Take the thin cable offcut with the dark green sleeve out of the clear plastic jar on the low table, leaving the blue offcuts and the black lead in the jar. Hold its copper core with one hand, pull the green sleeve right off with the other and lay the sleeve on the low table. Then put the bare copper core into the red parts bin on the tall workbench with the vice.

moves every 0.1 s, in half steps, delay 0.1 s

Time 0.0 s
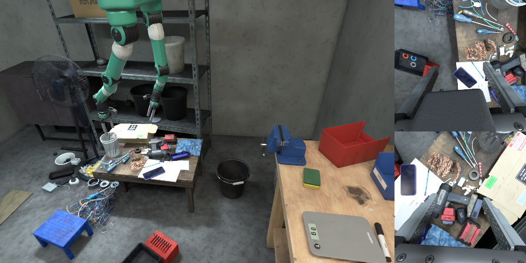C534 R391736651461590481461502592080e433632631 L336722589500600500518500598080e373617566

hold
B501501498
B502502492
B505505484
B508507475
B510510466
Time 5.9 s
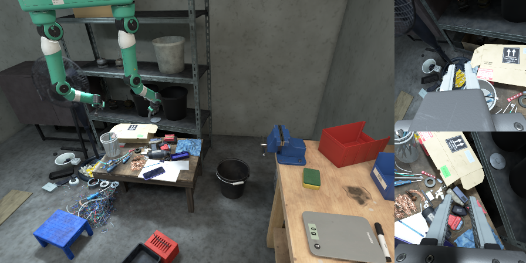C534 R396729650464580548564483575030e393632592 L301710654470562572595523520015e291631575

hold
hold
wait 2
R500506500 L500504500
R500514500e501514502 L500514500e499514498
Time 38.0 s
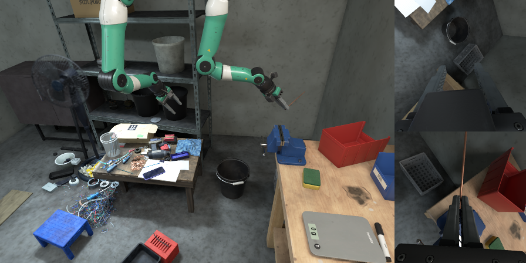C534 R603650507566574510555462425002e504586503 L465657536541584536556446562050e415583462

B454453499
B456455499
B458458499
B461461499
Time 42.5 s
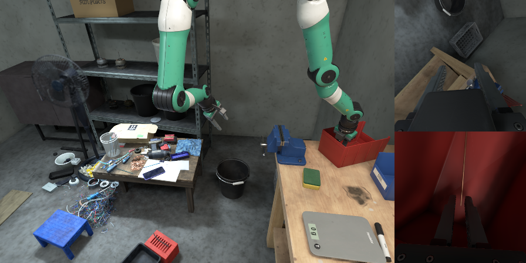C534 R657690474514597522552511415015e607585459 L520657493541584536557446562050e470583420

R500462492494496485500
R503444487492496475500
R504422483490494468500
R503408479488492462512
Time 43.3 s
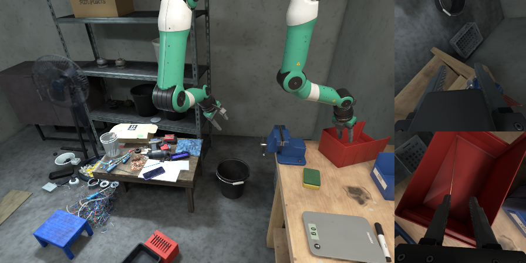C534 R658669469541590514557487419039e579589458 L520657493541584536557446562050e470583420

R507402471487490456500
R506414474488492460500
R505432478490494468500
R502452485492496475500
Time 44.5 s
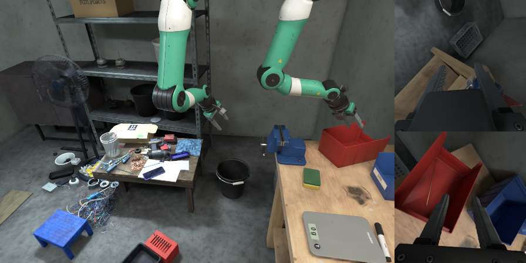C534 R659650463566574510554462425039e559586459 L520657493541584536557446562050e470583420

hold
hold
hold
hold
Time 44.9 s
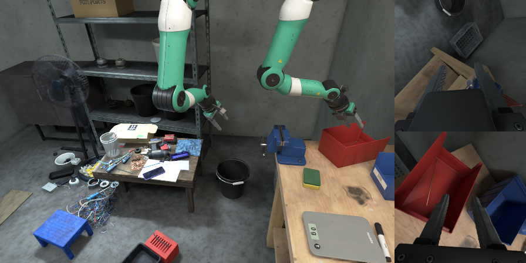C534 R659650463566574510554462425039e559586459 L520657493541584536557446562050e470583420

done
